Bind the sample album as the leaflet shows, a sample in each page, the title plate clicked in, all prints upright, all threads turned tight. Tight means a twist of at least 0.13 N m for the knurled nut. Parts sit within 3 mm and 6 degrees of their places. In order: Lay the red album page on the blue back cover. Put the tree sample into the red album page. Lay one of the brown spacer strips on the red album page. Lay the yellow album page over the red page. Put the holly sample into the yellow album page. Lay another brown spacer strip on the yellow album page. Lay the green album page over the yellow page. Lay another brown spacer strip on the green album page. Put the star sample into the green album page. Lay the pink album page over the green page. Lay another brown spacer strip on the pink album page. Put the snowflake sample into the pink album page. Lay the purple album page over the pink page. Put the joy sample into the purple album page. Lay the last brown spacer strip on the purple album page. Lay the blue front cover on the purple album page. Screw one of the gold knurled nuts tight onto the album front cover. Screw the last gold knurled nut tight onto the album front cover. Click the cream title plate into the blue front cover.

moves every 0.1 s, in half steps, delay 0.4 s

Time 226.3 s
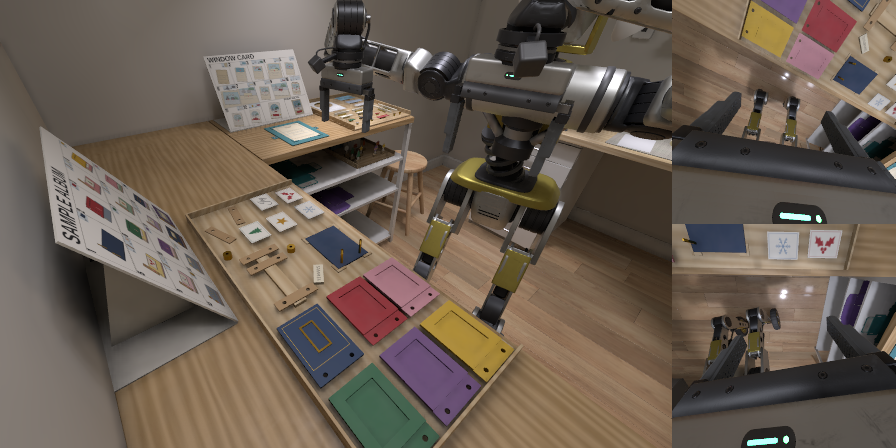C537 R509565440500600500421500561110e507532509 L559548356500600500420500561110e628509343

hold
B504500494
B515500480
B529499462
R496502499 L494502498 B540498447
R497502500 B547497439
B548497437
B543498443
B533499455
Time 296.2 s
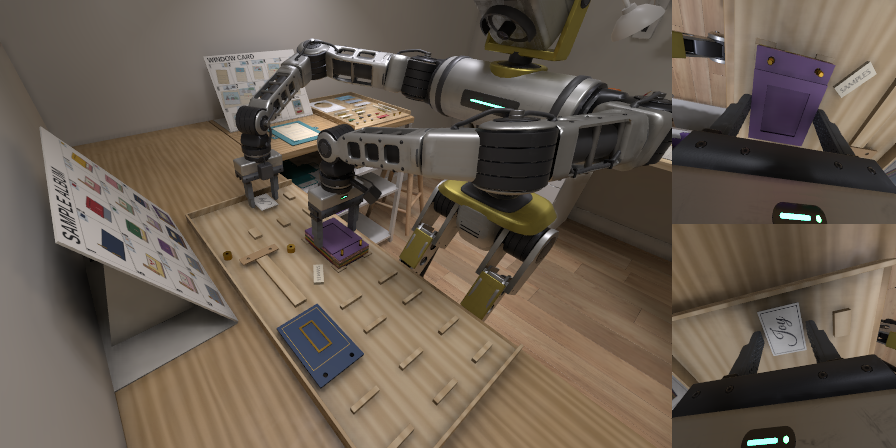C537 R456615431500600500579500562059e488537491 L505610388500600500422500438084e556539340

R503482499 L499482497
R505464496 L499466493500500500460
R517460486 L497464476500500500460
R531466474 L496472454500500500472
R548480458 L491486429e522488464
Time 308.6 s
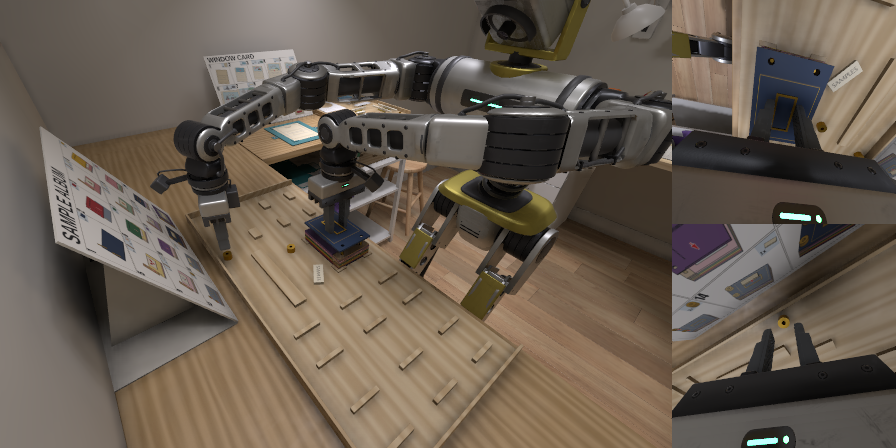C537 R446606377500600500465500594029e488542436 L505603388500600500422500438026e557535340

R500536500 L498516499
R500538500 L498514499
R500532500 L500512500
R500522500 L500512500
R501512498 L500508500
R501506498 L500504500
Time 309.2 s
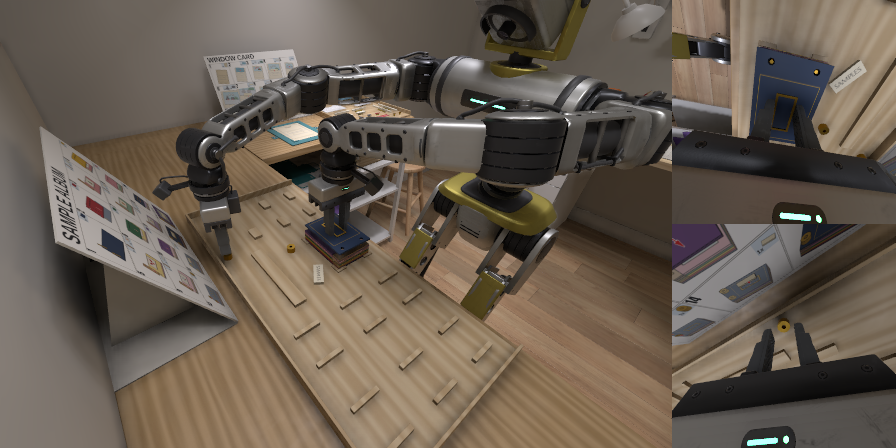C537 R446610377500600500465500594029e488544435 L505606388500600500421500439026e557536340

hold
hold
R500500500500500500481 L500500500500500500510
L500500500500500500509
hold
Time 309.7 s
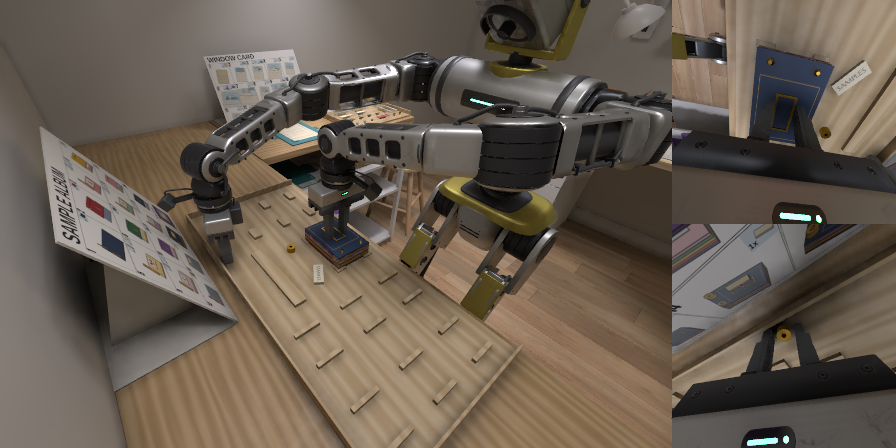C537 R446616377500600500465500594029e488547434 L505608388500600500421500439026e557537340

hold
R500496500 L500496500
R502478501 L504480497
R503454502500498500500 L508462490500500500515e509470489
R518438501500490500500 L523462474
R536438502501482498500 L540472453
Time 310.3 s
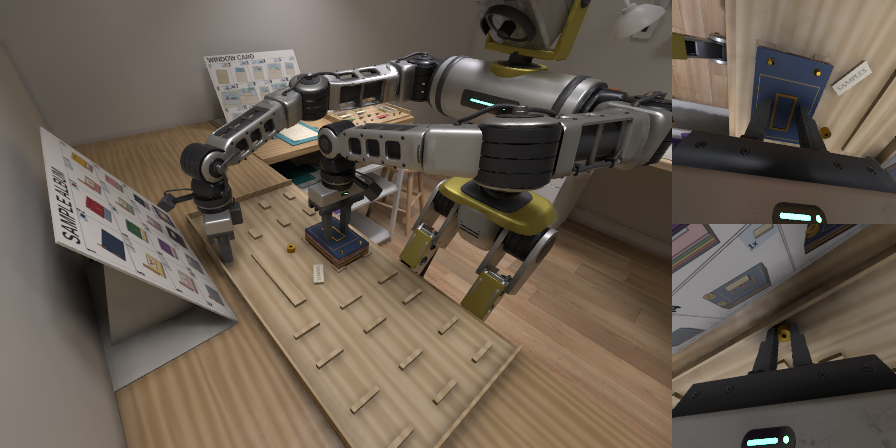C537 R446616377500600500465500594018e489547434 L505608388500600500421500439035e557537340

R555458501501472498500 L557480434
R568482501500464500500e490472535 L567484421
R574498502500462500500 L572486416
R576502503501462498500 L573486415
R574502502501460498500 L573486415
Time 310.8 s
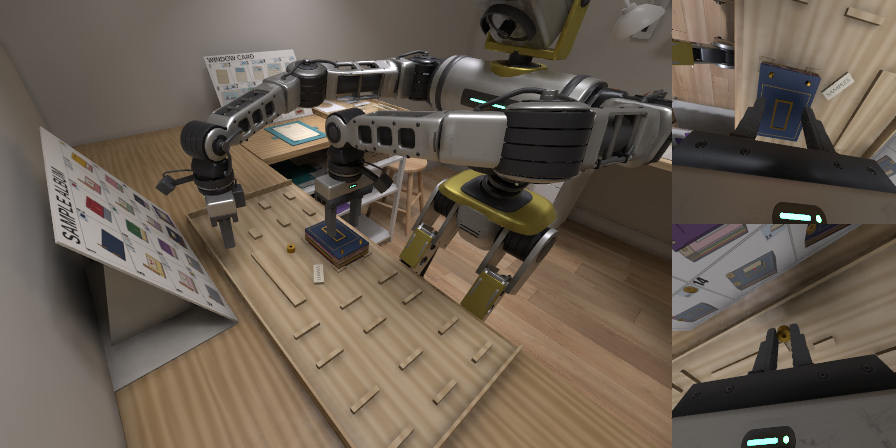C537 R450605377500600500458500591018e486540439 L510601382500600500421500439050e561532333

R574502502500460500500 L574488415
R574502502500462500500 L574486415e598488447
R574500502500462500500 L573486415
R574500502501462498500 L567488421
R575502501501460498500 L560490428
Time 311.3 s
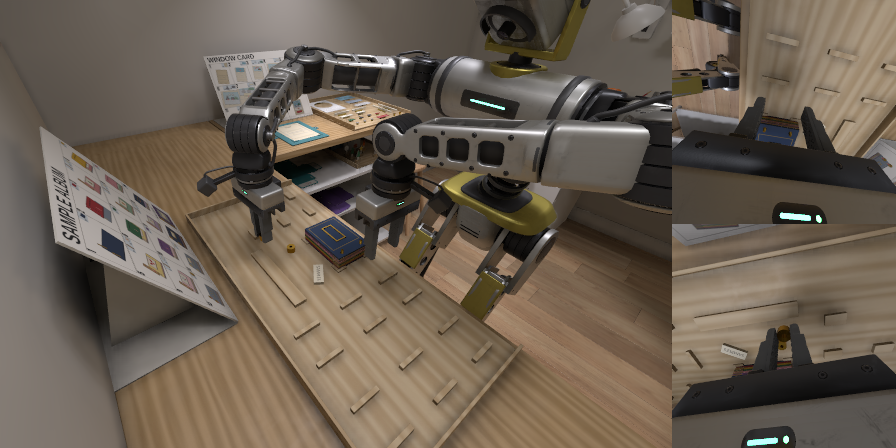C537 R469603378500600500430500571018e485535447 L528597360499600500421500439050e581528313

R572504501501460498500 L546492446
R572502501500462500500 L531494465
R574502502500462500500 L514496483
R574502502500460500500
R574502502501460498500
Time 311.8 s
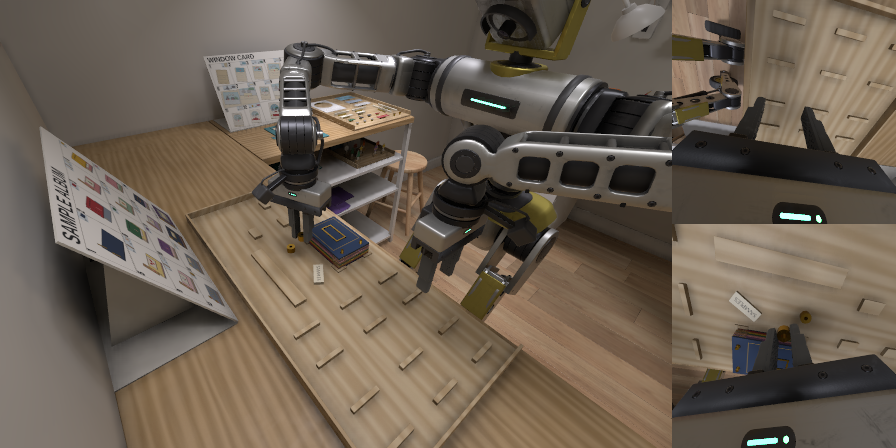C537 R489603378500600500409500542018e484534449 L547594339500600500421500439050e608527302

R572502501501464498500
R559502501500470500500
R543502501500478500500e506496481
R522500501500488500500e504496489
Re501496498
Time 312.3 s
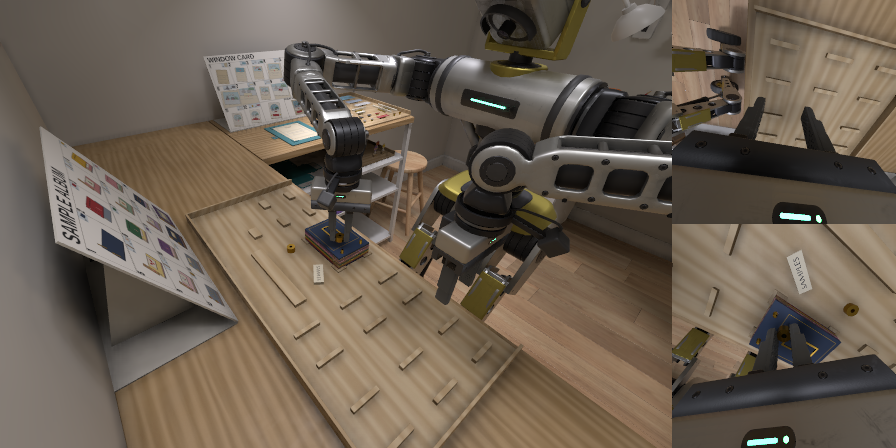C537 R509603379500600500400500506018e485534445 L551593334500600500421500439050e614528300

hold
hold
R500500500
hold
hold
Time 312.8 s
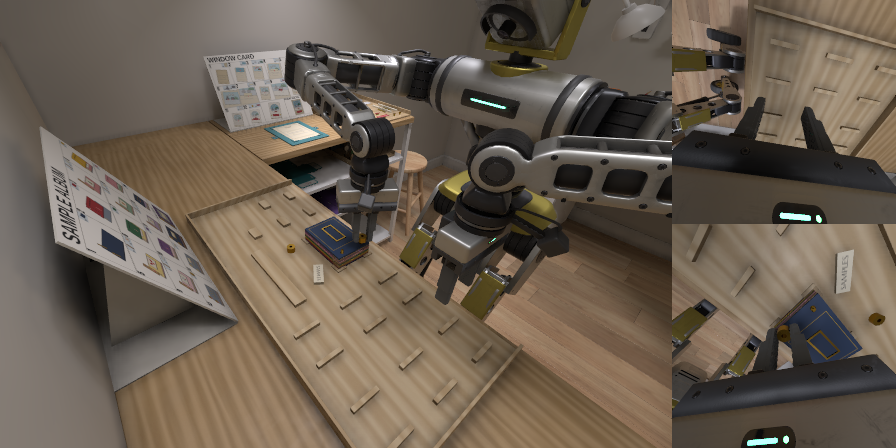C537 R518604379499600500401500489018e486533441 L551593334500600500421500439050e614528301

R500504509
R498508515
R498510515
R498510508
R499510502
R500508500498506499500
R500506500498544499500
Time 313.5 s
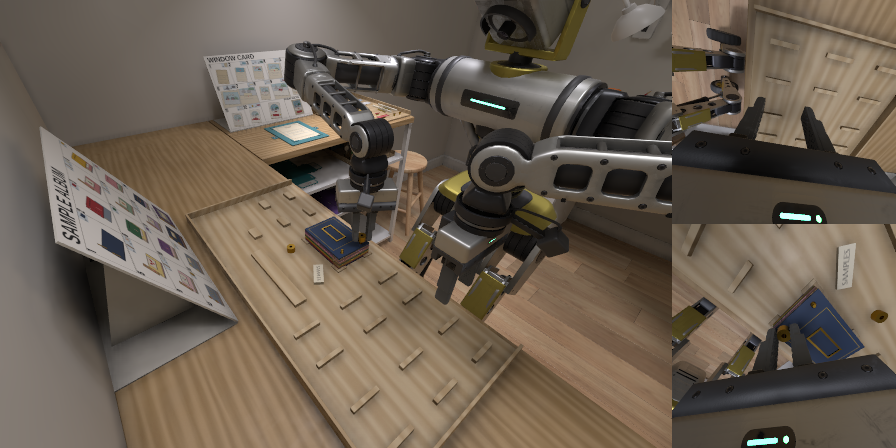C537 R518605381500600500401500489018e486533443 L551593334500600500421500439050e614528301

R500502500500584500500
R500502500500604500500e501496498
R500502500500608500500
R500502500501610498500
R500502500501610498500 L500500500
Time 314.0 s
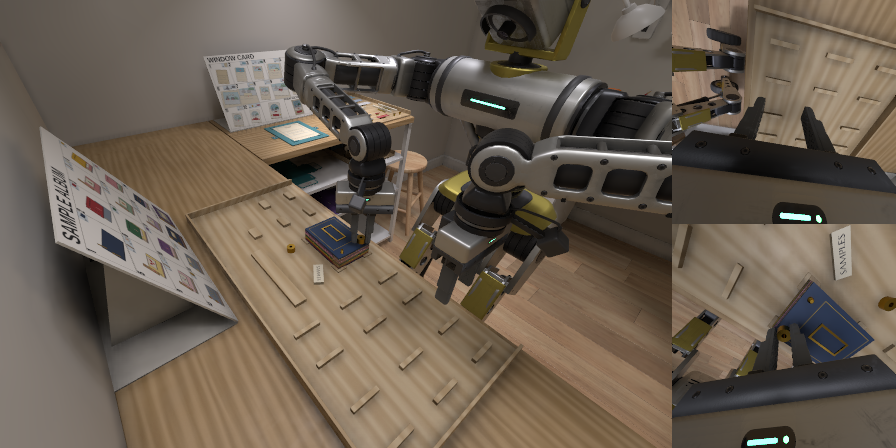C537 R518607381500600500401500511018e485535444 L551593334500600500421500439050e614528301

R500502500500608500500e501494498
R500502500500608500500
R500502500500610500500
R500502500500610500500
R500502500500608500500
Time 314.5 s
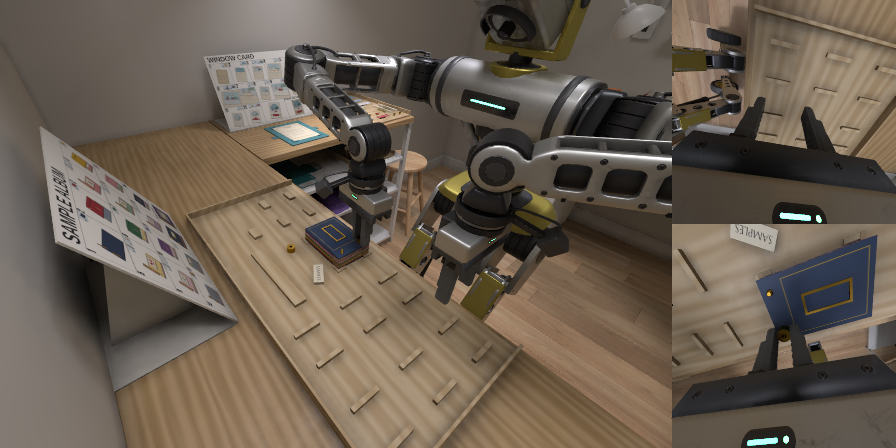C537 R518607381500600500455500589018e486535443 L551593334500600500421500439050e614528301

R500502500500608500500e500496500
R500502500500610500500
R500500500500610500500
R500500500500608500500
R500502500500608500500e501496498
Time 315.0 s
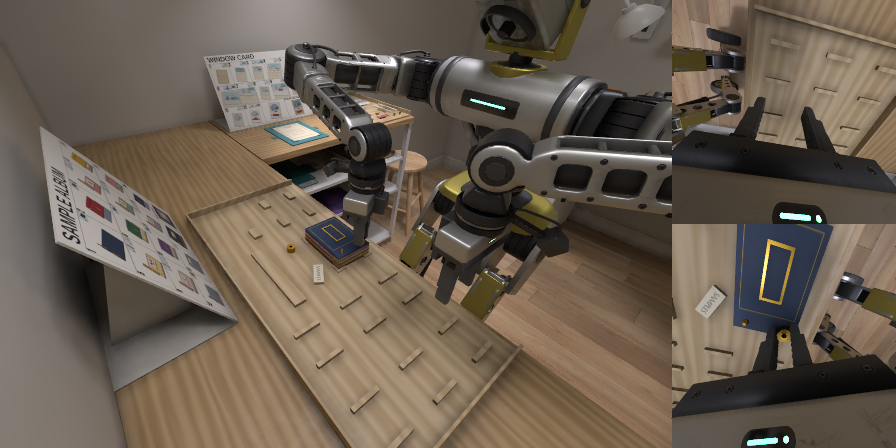C537 R518607382500600500550500587018e486534443 L551593334500600500421500439050e614528301

R500502500500610500500
R500502500500610500500
R500502500500608500500
R500502500500608500500e501496498
R500502500500610500500
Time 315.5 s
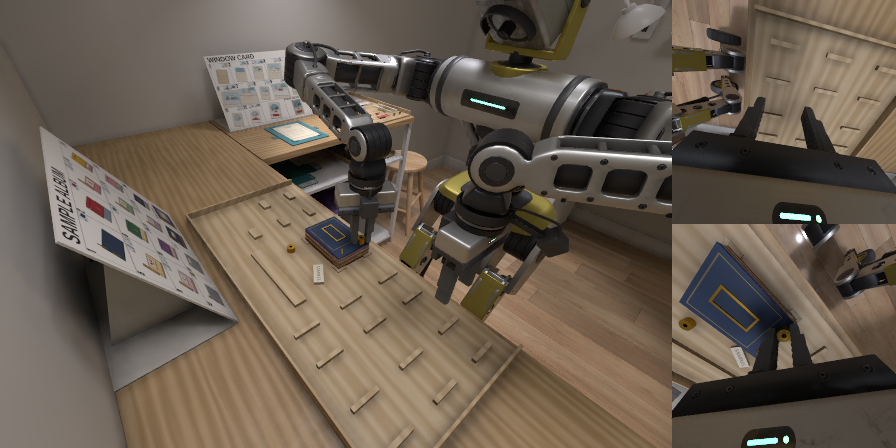C537 R518607382500600500600500505018e486533443 L551593334500600500421500439050e614528301

R500502500500610500500
R500502500500608500500
R500502500500608500500e501496498
R500502500500610500500
R500502500500610500500
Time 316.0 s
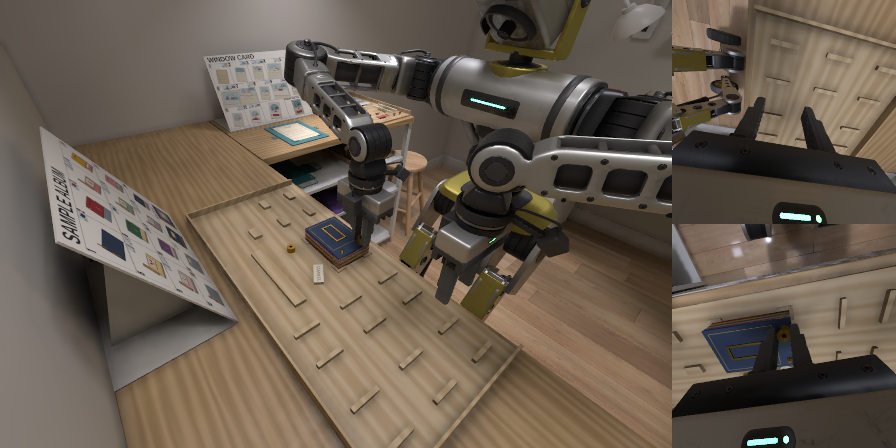C537 R518607382500600500558500419018e486532443 L551593334500600500421500439050e614528301

R500502500500608500500e501496498
R500502500500602500500
R500502500500566500500
hold
hold
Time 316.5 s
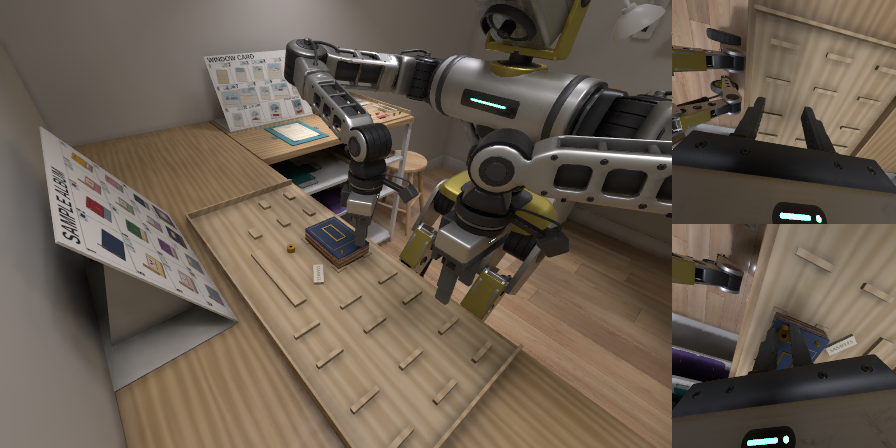C537 R518607381500600500464500407018e486532443 L551593334500600500421500439050e614528301

hold
R500502500500500500510
R500502500500500500508
hold
hold
R500498500500474500500
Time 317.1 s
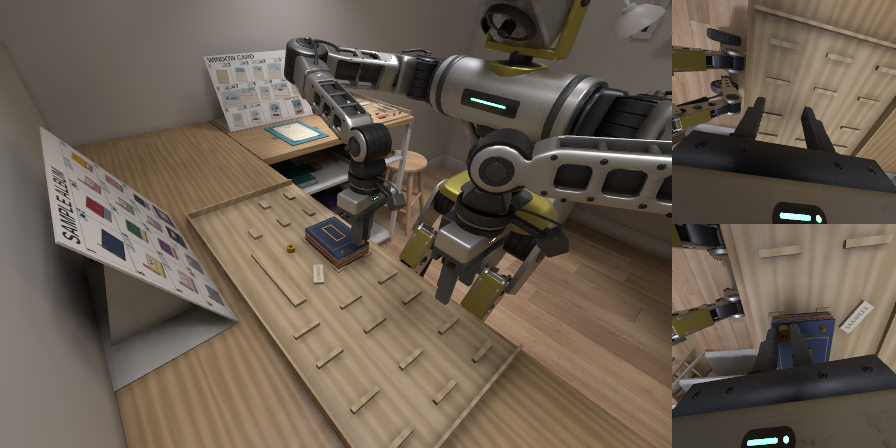C537 R518607381500600500431500428018e486531442 L551593334500600500421500439050e614528301

R500498500500430500500
R500500500500400500500
R500500500500390500500e501500498
R498500499500388500500
R498500499500388500500
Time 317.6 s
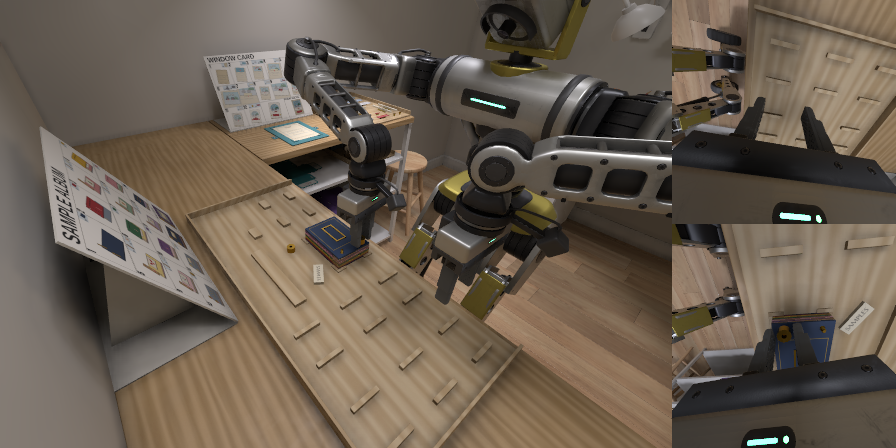C537 R518607381500600500436500423026e486531442 L551593334500600500421500439050e614528301

R499500502500388500500
R500500500498388499500e500502500
R500500500498388499500
R500500500500388500500
R500500500500388500500
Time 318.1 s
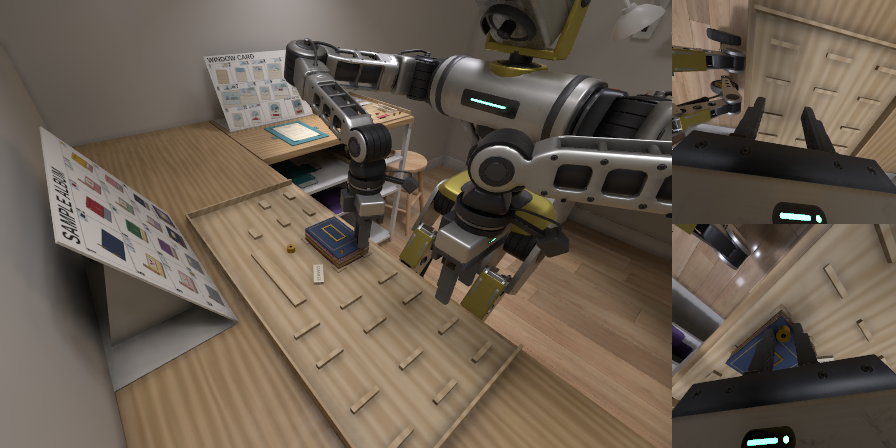C537 R518607381500600501527501404026e486532443 L551593334500600500421500439050e614528301

R501500498500388500500
R500500500500388500500e501500498
R500500500500388500500
R500500500500388500500
R500500500500388500500
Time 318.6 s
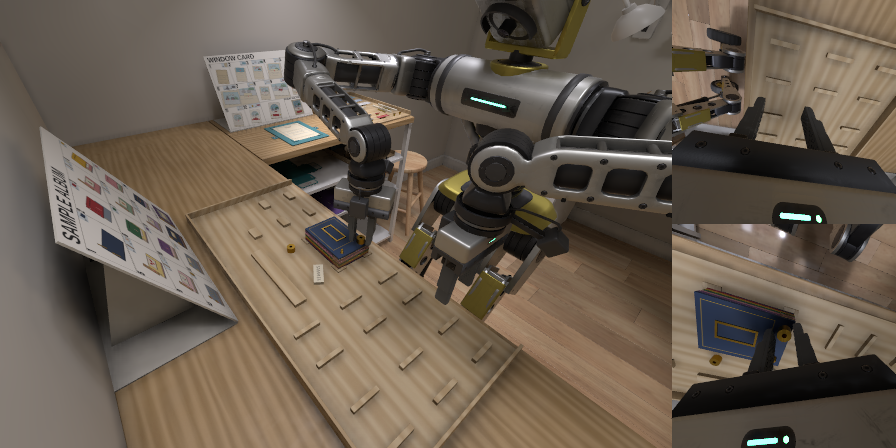C537 R518607381500600500596500473026e486533443 L551593334500600500421500439050e614528300

R499500502500388500500e500500500
R500500500500388500500
R500500500498388499500
R500502500500388500500
R500500500500388500500
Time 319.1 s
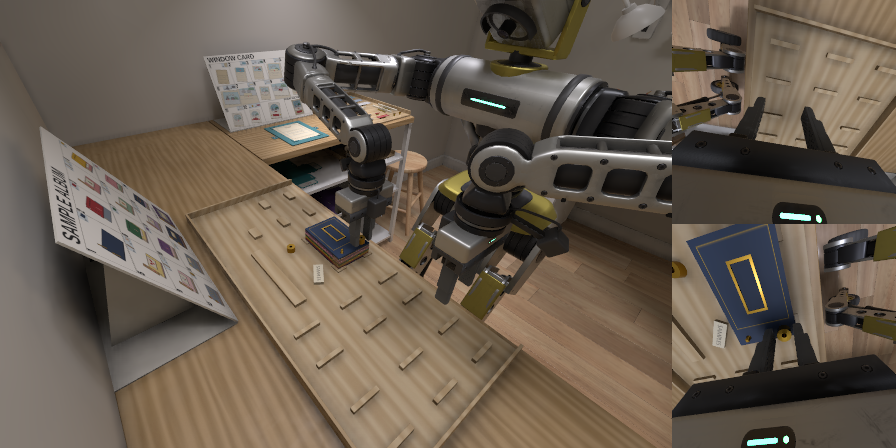C537 R518607381500600500579500561026e486534443 L551593334500600500421500439050e614528301

R501500498500388500500e502498497
R500500500500388500500
R500498500500388500500
R500498500500388500500
R500500500500388500500e500498500
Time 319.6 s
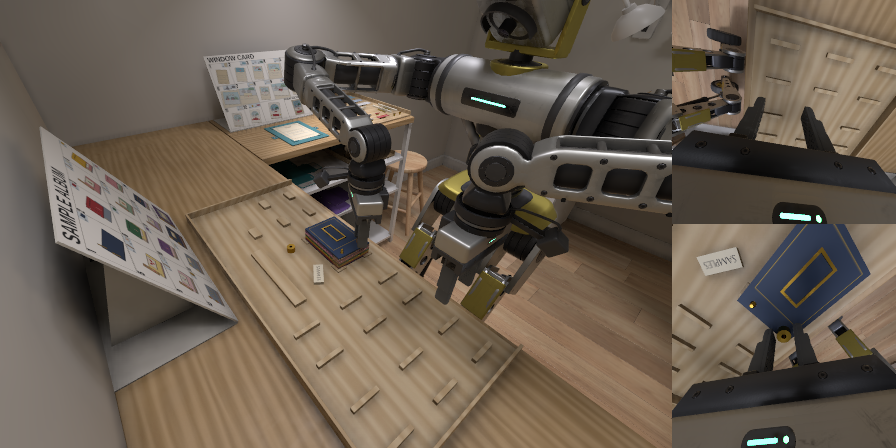C537 R518607382500600500479500598026e485535443 L551593334500600500421500439050e614527300

R500502500500388500500
R500500500500388500500
R500500500500412500500
R500500500500456500500
R500500500500488500500
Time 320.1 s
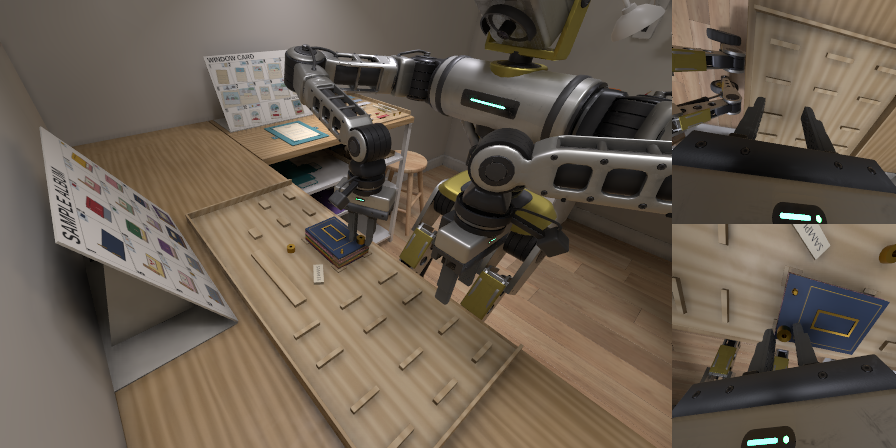C537 R518607381500600500406500533026e486535443 L551593334500600500421500439050e614528301

hold
R500500500500500500483
hold
hold
hold
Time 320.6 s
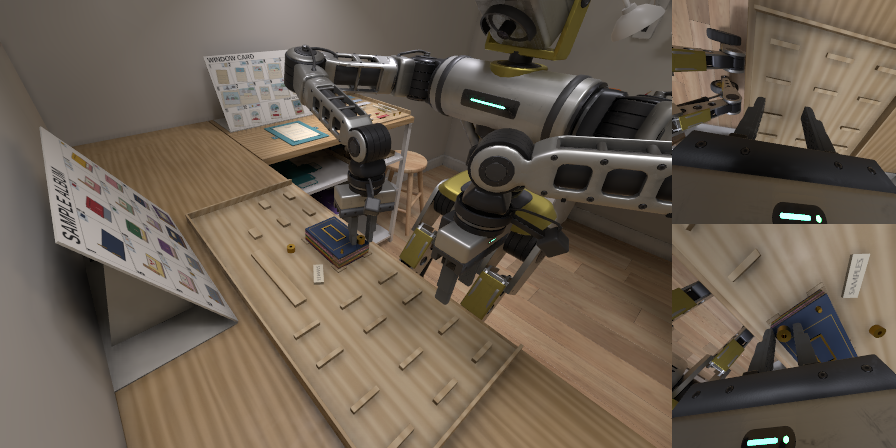C537 R518607381500600500404500473026e485535443 L551593334500600500421500439050e614528301

R500500500500524500500
R500500500500568500500e502496497
R500500500500600500500
R500500500500610500500
R500500500500612500500
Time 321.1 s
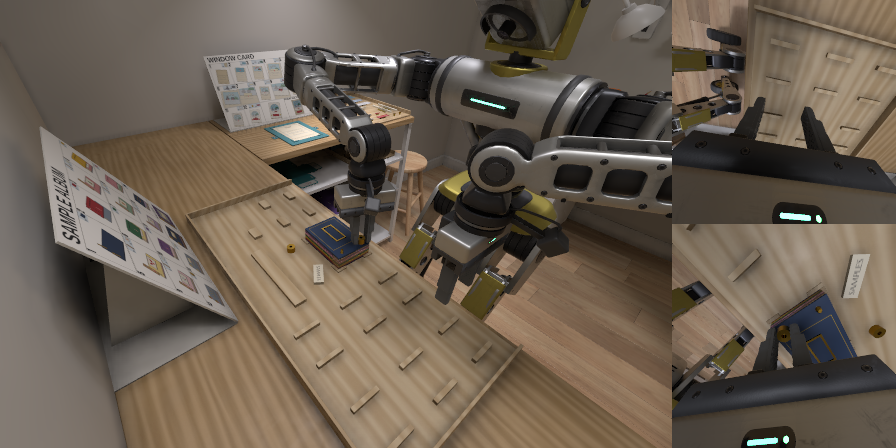C537 R518607381500600500403500475018e485535443 L551593334500600500421500439050e614528301

R500500500500612500500e502496497
R500500500500612500500
R500500500500612500500
R500500500500612500500
R500500500500612500500e502496497
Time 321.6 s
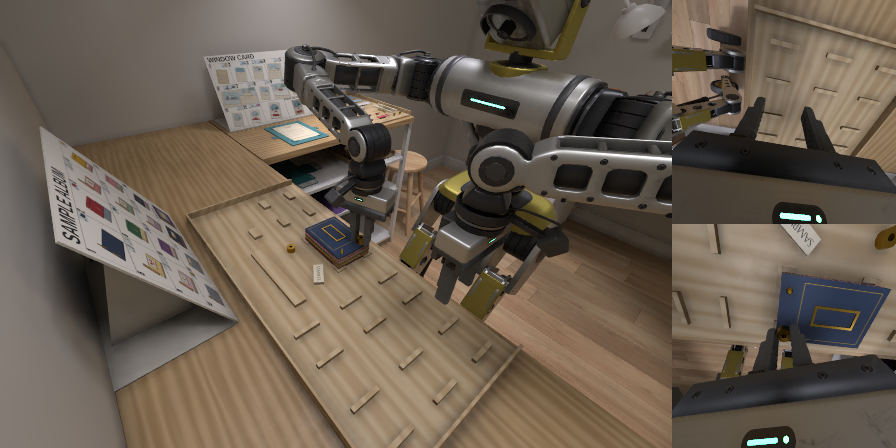C537 R518607381500600500421500561018e485535443 L551593334500600500421500439050e614528301

R500500500500612500500
R500500500500612500500
R500500500500612500500e500496500
R500500500500612500500
R500500500500612500500
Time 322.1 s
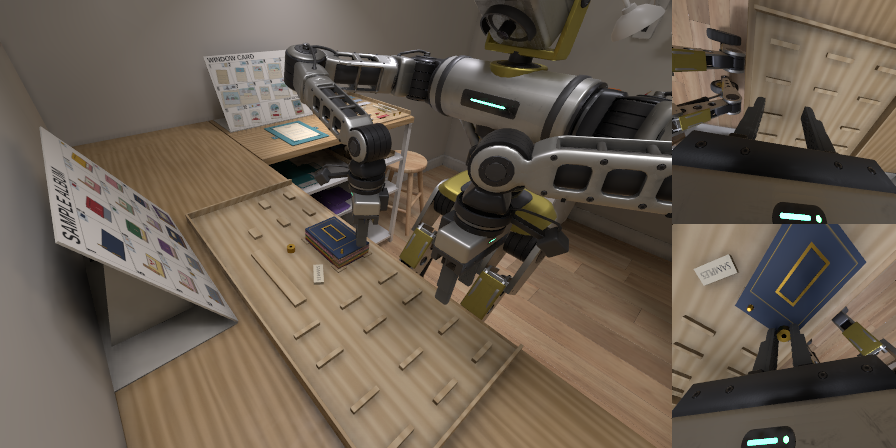C537 R518607381500600500511500599018e486534443 L551593334500600500421500439050e614528301

R500500500500614500500
R500500500500614500500e502496497
R500500500500612500500
R500500500500612500500
R500500500498612499500e502492501
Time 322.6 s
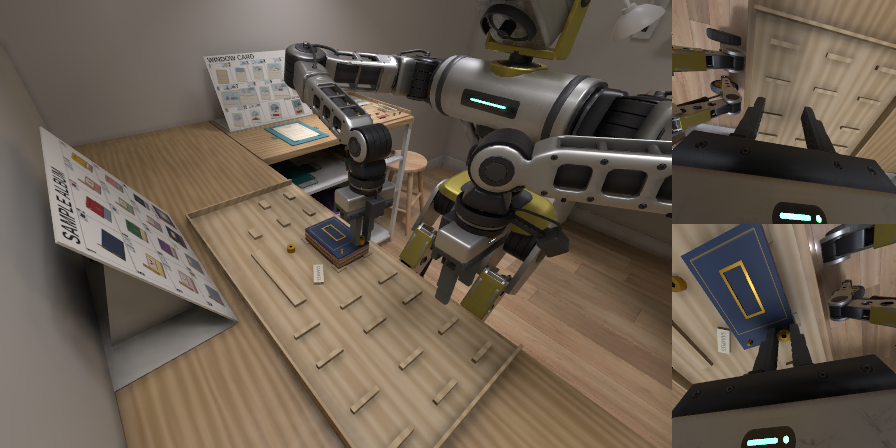C537 R518607382500600500586500551018e486534443 L551593334500600500421500439050e614528301

R500500500498612499500 Le499494502
R500500500500612500500
R500500500500612500500
R500500500500612500500
R500500500500612500500
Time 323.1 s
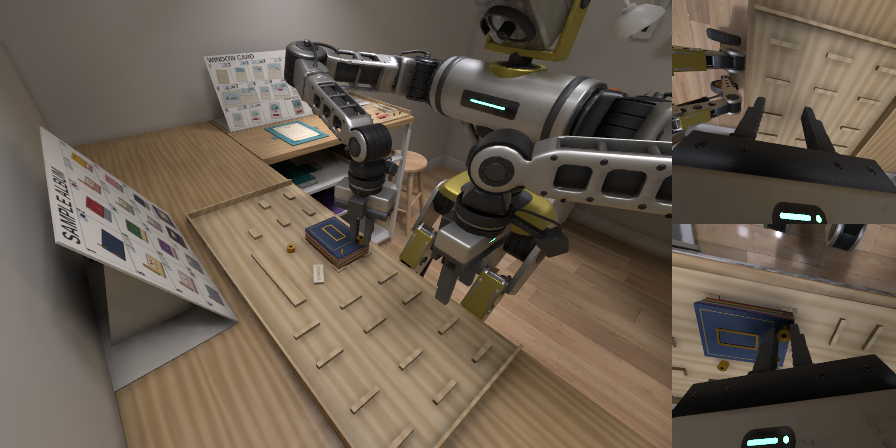C537 R518607382500600500583500444018e486533443 L551593334500600500421500439050e614528301

R500500500500612500500
R500500500500612500500
R500500500500612500500
R500500500498588499500e502492501
R500500500498544499500
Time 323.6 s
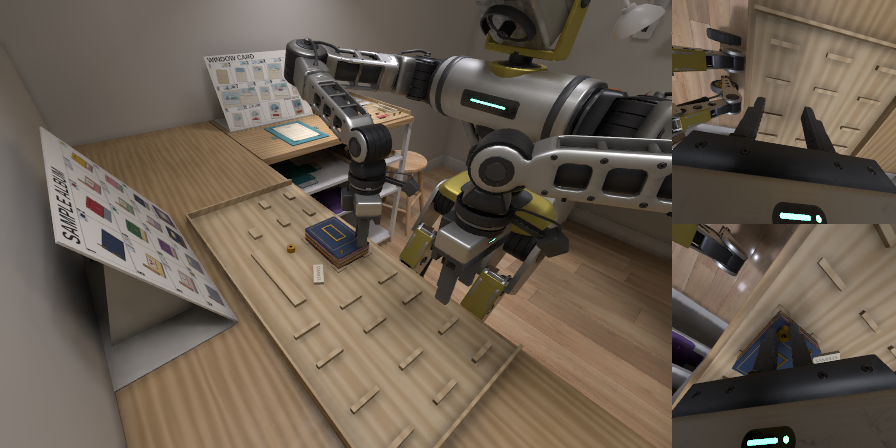C537 R518607381500600500506500400018e486532443 L551593334500600500421500439050e614527301

R500500500500512500500
hold
hold
R500500500500500500510
R500500500500500500508
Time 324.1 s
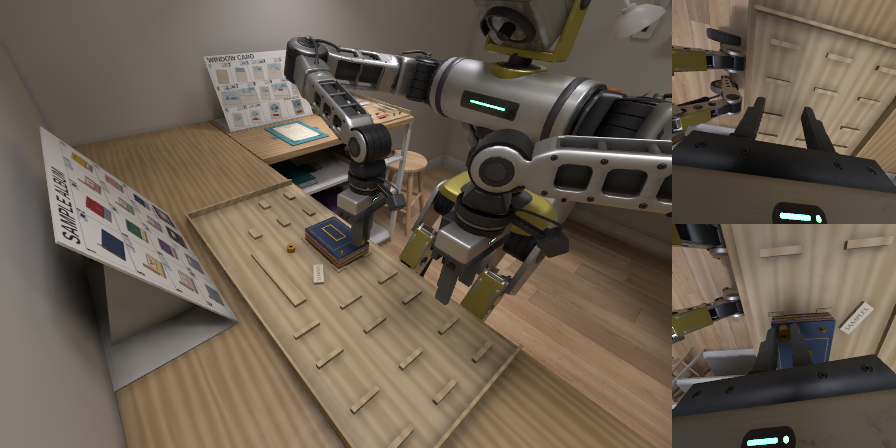C537 R518607381500600500432500427018e486531443 L551593334500600500421500439050e614528301

hold
hold
R500500500500476500500
R500500500500432500500
R500500500500400500500
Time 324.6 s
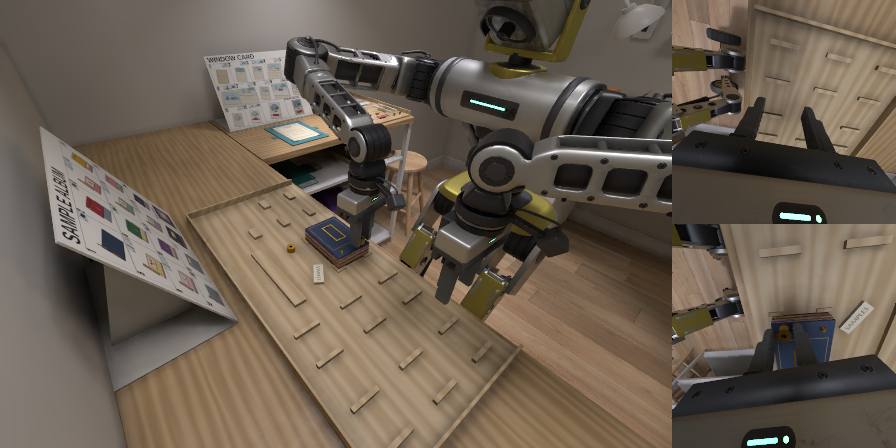C537 R518607381500600500431500427026e486531443 L551593334500600500421500439050e614527301

R500500500500390500500
R500500500500388500500
R500500500500388500500e499498502
R500500500500388500500
R500500500500388500500
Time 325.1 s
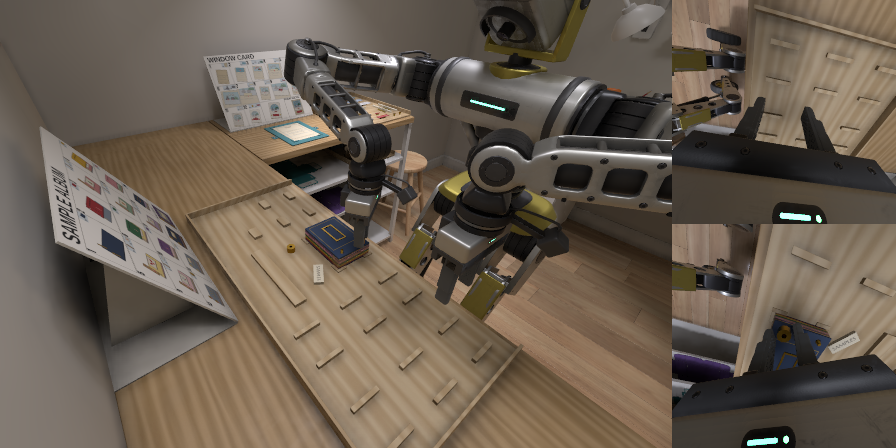C537 R518607381500600500477500403026e486532443 L551593334500600500421500439050e614527301

R500502500500388500500
R498500499499388502500
R498500499499388502500e499498502
R500500500500388500500
R502500501501388498500
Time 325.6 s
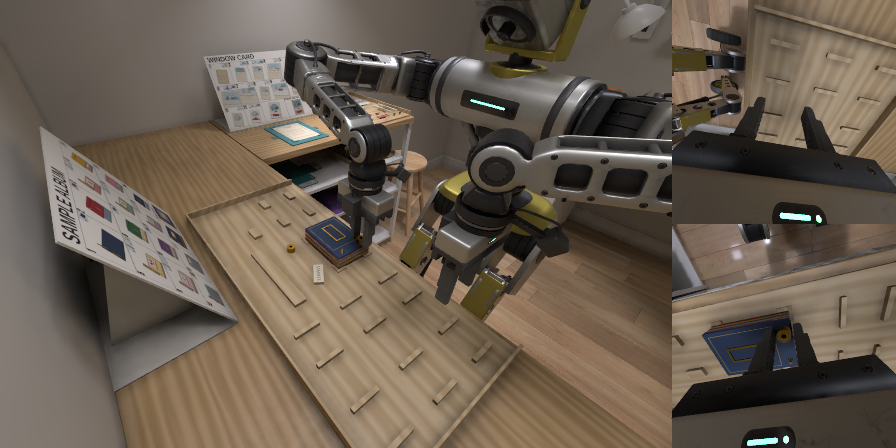C537 R518607382500600501571500430026e486533443 L551593334500600500421500439050e614527301

R500500500500388500500
R500500500500388500500
R500500500500388500500e500500500
R500500500500388500500
R500500500500388500500
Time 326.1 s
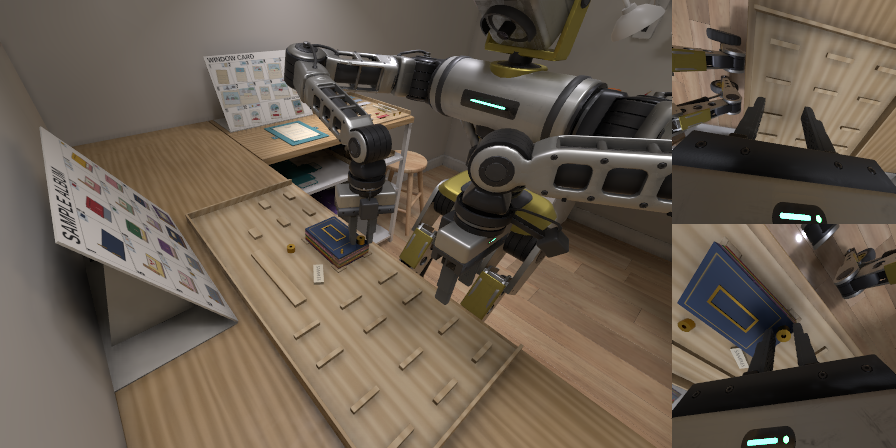C537 R518607381500600500597500524026e486533443 L551593334500600500421500439050e614527301

R500500500500388500500e501500498
R500500500500388500500
R500500500500388500500
R500500500500388500500
R500500500500388500500
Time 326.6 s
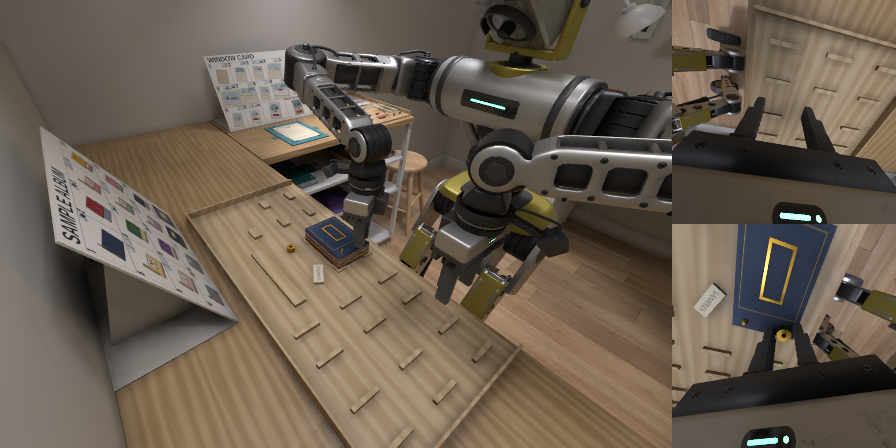C537 R518607381500600500530500596026e486534443 L551593334500600500421500439050e614527301

R500500500500388500500e500496500
R500500500500388500500
R500500500500388500500
R500500500500388500500
R500500500500388500500
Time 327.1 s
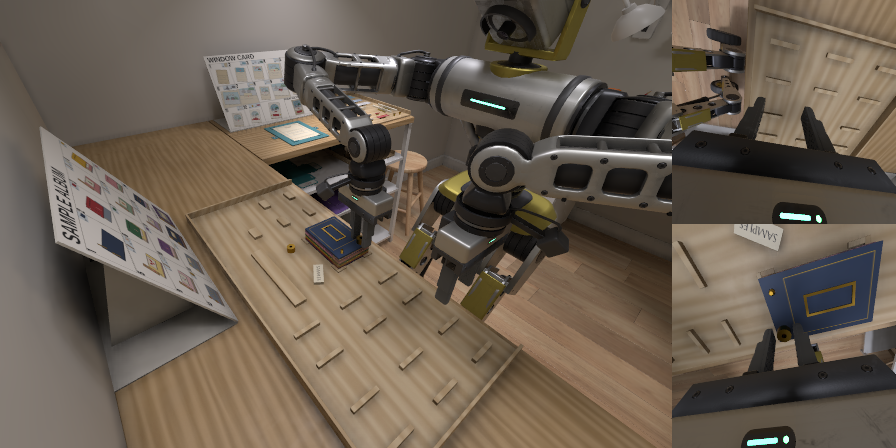C537 R518607382500600500434500575026e485535443 L551593334500600500421500439050e614527301

R500500500500412500500
R500500500500456500500
hold
hold
R500500500500500500484
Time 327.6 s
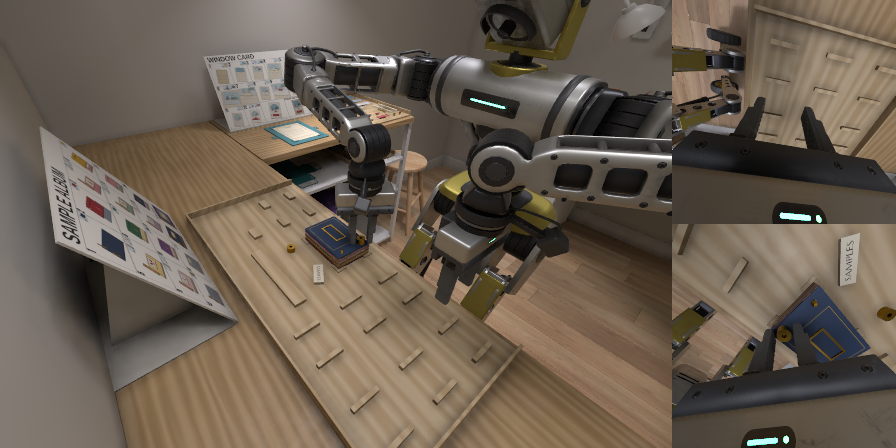C537 R518607382500600500401500484026e485535443 L551593334500600500421500439050e614527301

hold
hold
hold
R500500500500526500500e502494497
R500500500500568500500
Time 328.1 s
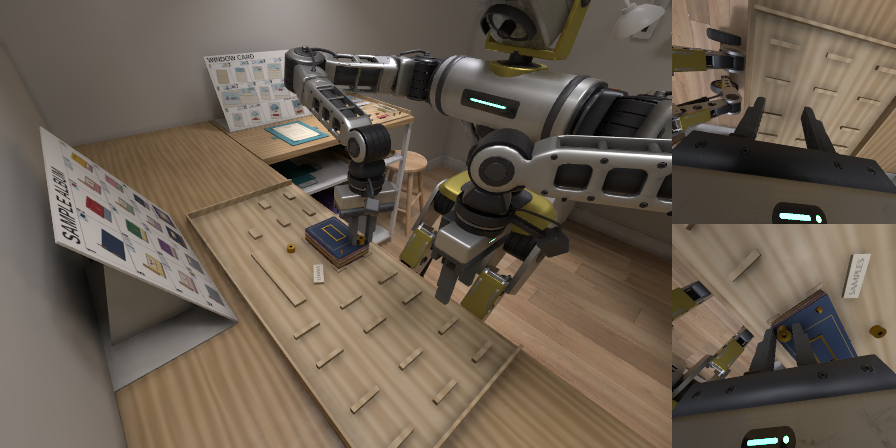C537 R518607382500600500404500473018e485536443 L551593334500600500421500439050e614527301

R500500500500600500500
R500500500500610500500
R500500500500612500500e502496497
R500500500500612500500
R500500500500612500500
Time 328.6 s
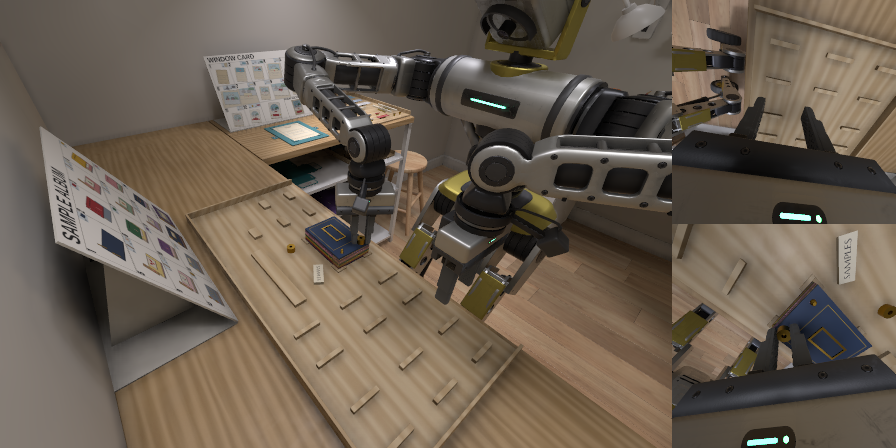C537 R518607382500600500400500505018e485535443 L551593334500600500421500439050e614527301

R500500500500612500500
R500500500500612500500e502496497
R500500500500612500500
R500500500500612500500
R500500500500612500500
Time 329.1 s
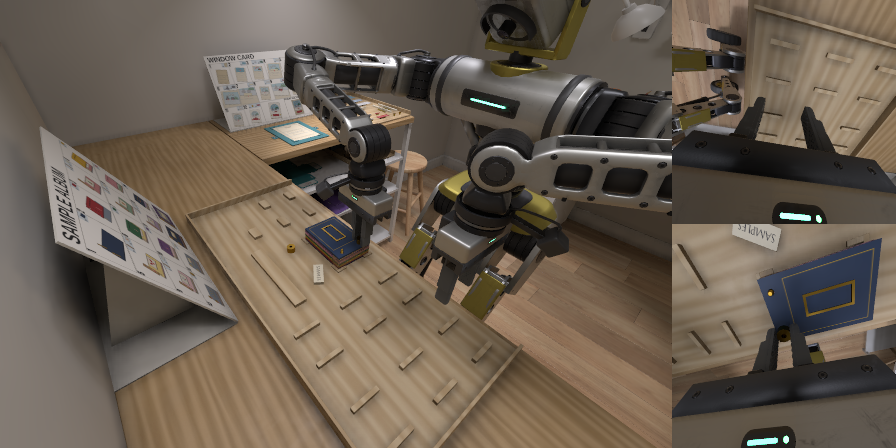C537 R518607382500600500452500588018e485535443 L551593334500600500421500439050e614527301

R500500500500612500500e502496497
R500500500500612500500
R500500500500612500500
R500500500500612500500e500496500
R500500500500612500500
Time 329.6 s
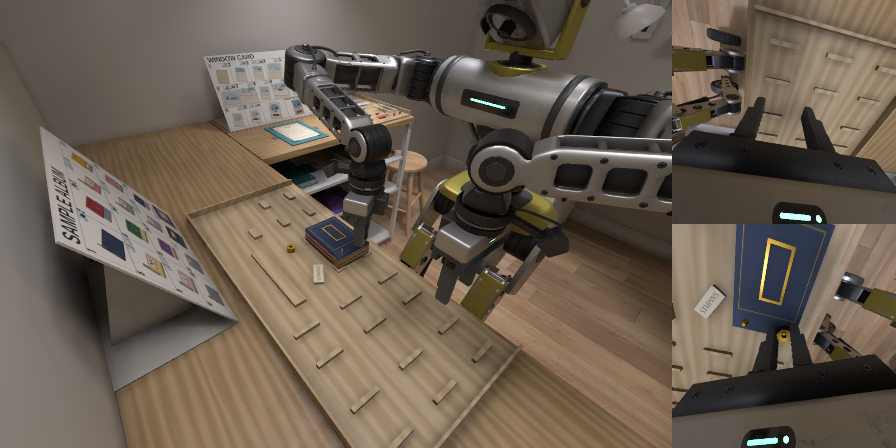C537 R518607382500600500550500587018e486534443 L551593334500600500421500439050e614527301

R500500500500612500500
R500500500498614499500
R500500500498614499500e502492501
R500500500500612500500
R500500500501612498500
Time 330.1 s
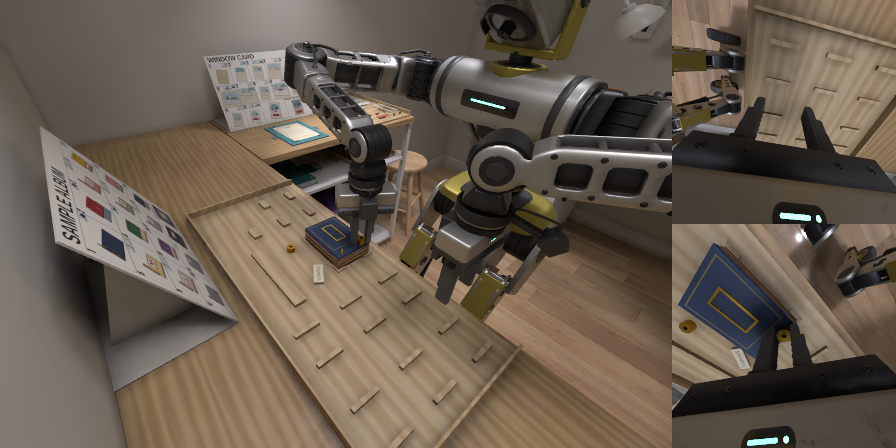C537 R518607382499600500600500502018e486533443 L551593334500600500421500439050e614527301

R500500500501612498500
R500500500500612500500
R500500500500612500500
R500500500500612500500
R500500500500612500500e500490500
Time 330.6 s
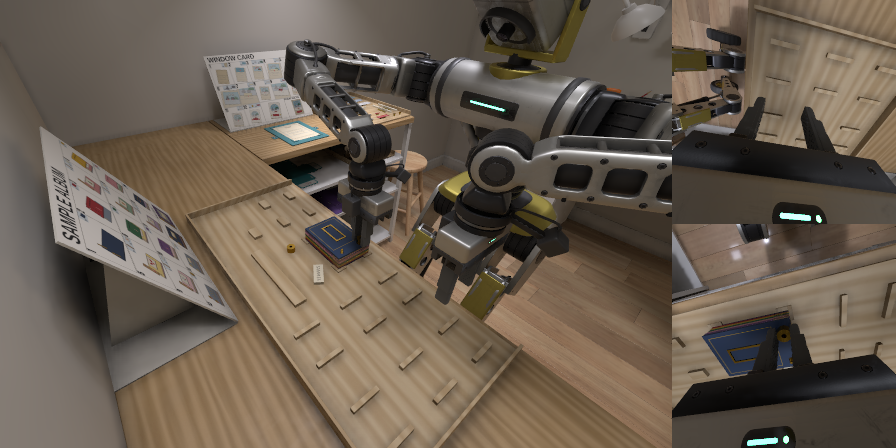C537 R518607381500600500553500415018e486532443 L551593334500600500421500439050e614528301

R500500500500612500500
R500500500500588500500
R500500500500544500500
hold
hold
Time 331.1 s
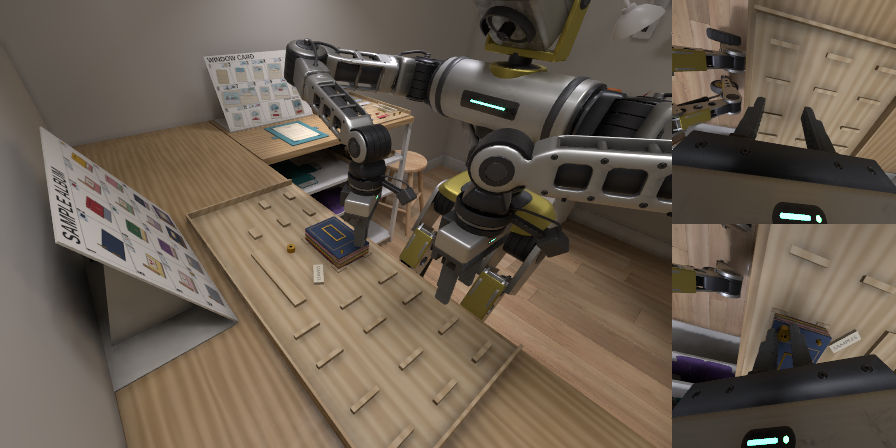C537 R518607382500600500456500410018e486532443 L551593334500600500421500439050e614527301

R500500500500500500510
R500500500500500500508
hold
hold
R500500500500492500500
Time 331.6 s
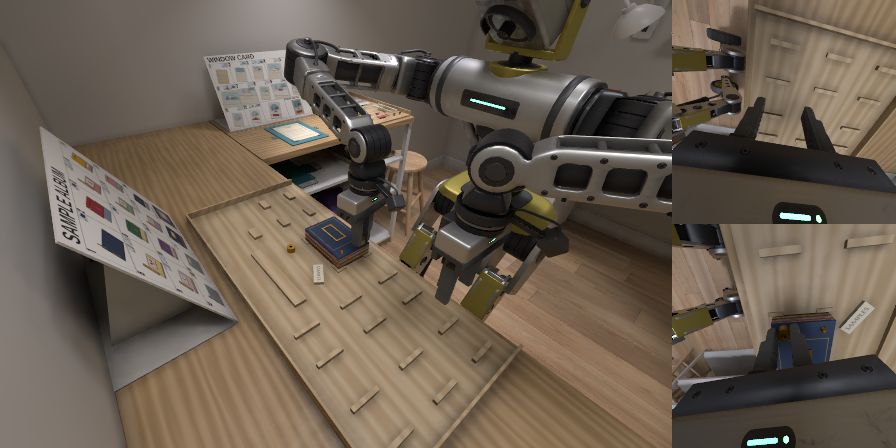C537 R518607382500600500431500427018e486531443 L551593334500600500421500439050e614527301

R500500500500454500500
R500500500500414500500
R500500500500392500500
R500500500500388500500
R500500500500388500500e500498500
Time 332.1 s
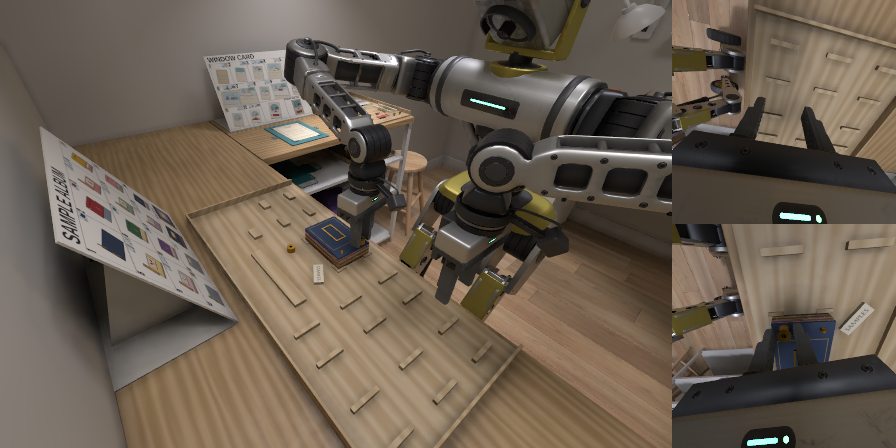C537 R518607382500600500436500423026e486531443 L551593334500600500421500439050e614527301

R500500500500388500500
R500500500500388500500
R500500500500388500500
R498500499500388500500
R500500500500388500500e500498500
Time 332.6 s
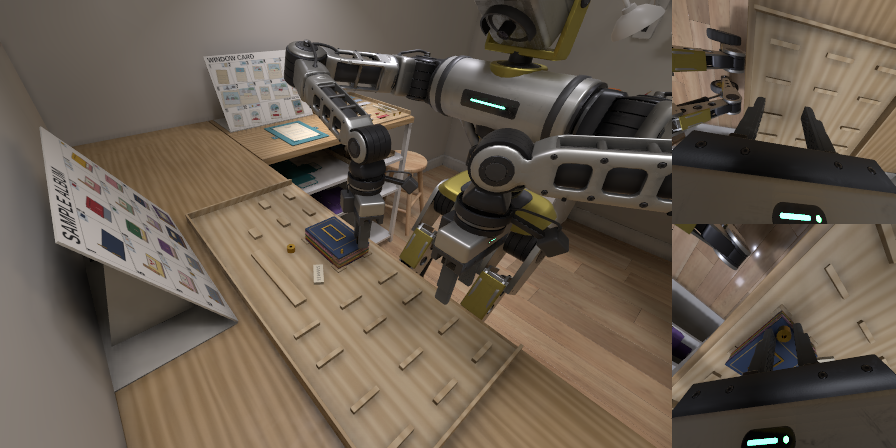C537 R518607381500600500528500404026e486533443 L551593334500600500421500439050e614527301

R500500500500388500500
R500500500500388500500
R500500500498388499500
R500500500498388499500
R500500500500388500500e500498500
